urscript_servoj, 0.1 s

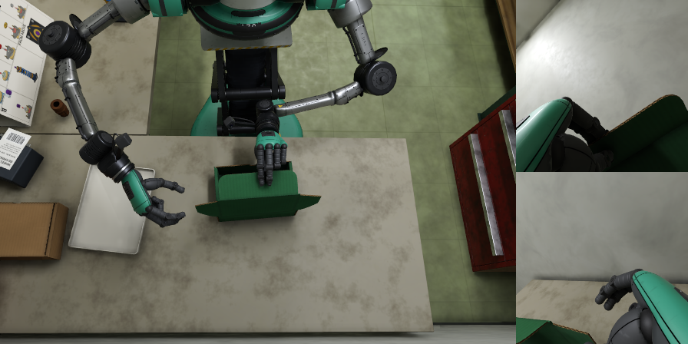R joints 52 65 -43 99 103 -38 32, 584 -200 226, 5 82 -57, 100 -3 4, 49, tips 15 15 125, 24 78 125, 6 79 126, -10 40 66, -21 39 60. L joints 56 32 -83 113 -63 -79 96, 543 12 232, 97 -3 -23, -23 1 -97, 0, tips 15 -39 123, 24 -51 126, 5 -51 125, -10 -43 56, -22 -42 51. Torso joints 236. Base. Camera 831 -54 1111, -33 5 -94, 8 100 3
servoj([0.9154, 1.1338, -0.7467, 1.7209, 1.8025, -0.6625, 0.5581]) # right
rq_move(125) # right
set_thumb([0.015, 0.015, 0.125]) # right
set_index([0.024, 0.078, 0.125]) # right
set_middle([0.006, 0.079, 0.126]) # right
set_ring([-0.010, 0.040, 0.066]) # right
set_little([-0.021, 0.039, 0.060]) # right
servoj([0.9756, 0.5592, -1.4509, 1.9714, -1.0978, -1.3776, 1.6785]) # left
rq_move(255) # left
set_thumb([0.015, -0.039, 0.123]) # left
set_index([0.024, -0.051, 0.126]) # left
set_middle([0.005, -0.051, 0.125]) # left
set_ring([-0.010, -0.043, 0.056]) # left
set_little([-0.022, -0.042, 0.051]) # left
set_torso([0.236])
set_base([0.000, 0.000, 0.0000])

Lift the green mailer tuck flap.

servoj([0.9177, 1.1305, -0.7471, 1.7167, 1.8020, -0.6650, 0.5574]) # right
rq_move(124) # right
set_ring([-0.010, 0.040, 0.065]) # right
set_little([-0.022, 0.039, 0.059]) # right
servoj([0.9637, 0.5513, -1.4733, 1.9302, -1.1672, -1.3870, 1.7229]) # left
set_thumb([0.019, -0.068, 0.108]) # left
set_index([0.019, -0.033, 0.116]) # left
set_middle([0.004, -0.035, 0.116]) # left
set_ring([-0.010, -0.044, 0.056]) # left
set_little([-0.021, -0.042, 0.051]) # left
set_base([0.000, 0.000, 0.0001])
